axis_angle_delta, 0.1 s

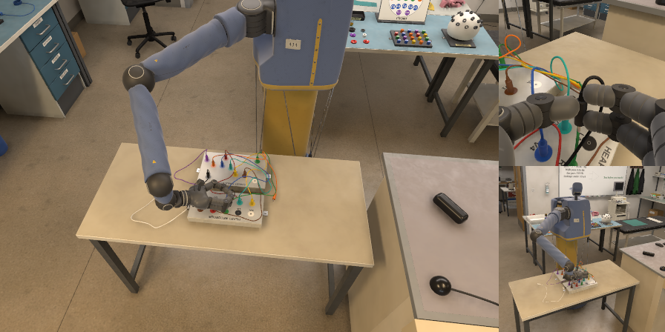R 718 -319 155, -36 87 -34, 91 41 7, 3, tips 0 -14 159, 15 10 160, -15 12 161. Base. Camera 1490 -228 1249, -64 -1 -77, -1 100 0

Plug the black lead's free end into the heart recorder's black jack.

position: 1.9 3.0 -3.7; rotation: 0.67 0.71 0.23 2.2; gripper: 0.0; thumb: 0.0 2.0 -1.4; index: 0.0 -1.5 -0.9; middle: 0.0 -1.9 -1.1
base: 0.0 0.0 0.0
